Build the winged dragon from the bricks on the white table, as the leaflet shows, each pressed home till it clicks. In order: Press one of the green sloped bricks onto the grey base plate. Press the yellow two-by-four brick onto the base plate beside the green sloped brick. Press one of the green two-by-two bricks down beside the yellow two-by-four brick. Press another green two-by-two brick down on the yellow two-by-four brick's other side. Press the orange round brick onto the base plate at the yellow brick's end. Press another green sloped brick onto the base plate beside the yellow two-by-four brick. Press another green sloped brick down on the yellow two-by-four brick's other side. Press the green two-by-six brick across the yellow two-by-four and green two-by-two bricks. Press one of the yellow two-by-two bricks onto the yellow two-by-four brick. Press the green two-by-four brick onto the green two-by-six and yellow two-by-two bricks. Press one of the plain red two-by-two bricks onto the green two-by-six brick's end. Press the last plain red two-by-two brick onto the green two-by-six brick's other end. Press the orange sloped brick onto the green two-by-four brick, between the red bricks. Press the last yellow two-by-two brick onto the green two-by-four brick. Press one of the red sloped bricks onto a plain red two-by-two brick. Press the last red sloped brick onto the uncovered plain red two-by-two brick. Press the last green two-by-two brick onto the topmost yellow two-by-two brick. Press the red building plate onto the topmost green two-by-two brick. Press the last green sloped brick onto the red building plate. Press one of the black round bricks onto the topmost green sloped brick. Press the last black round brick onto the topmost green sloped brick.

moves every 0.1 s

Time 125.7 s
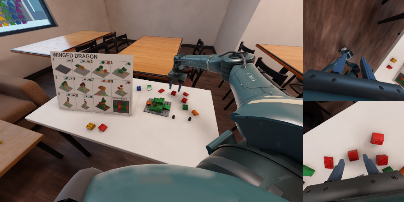C544 R541613399500600500587500451053e572539334 L391565245500600500509500600040e397485175 E470544

hold
R500501500
R500510500
R500521500
R499521500
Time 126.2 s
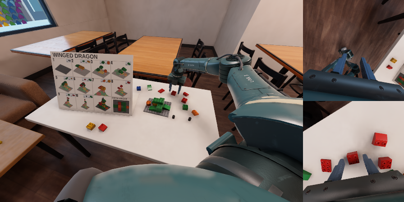C544 R541619399501600500587500451053e572541334 L391565245500600500509500600040e397485175 E470544

R499513500
R500506500
hold
hold
R500500500500500500460
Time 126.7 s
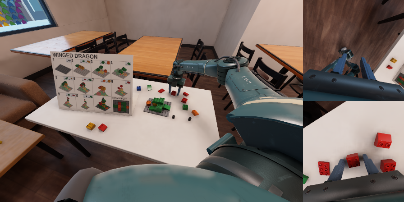C544 R541622399500600500587500451053e571543334 L391565245500600500509500600040e397485175 E470544

R500500500500500500460
R500500500500500500460
R500500500500500500460
R500500500500500500466
hold
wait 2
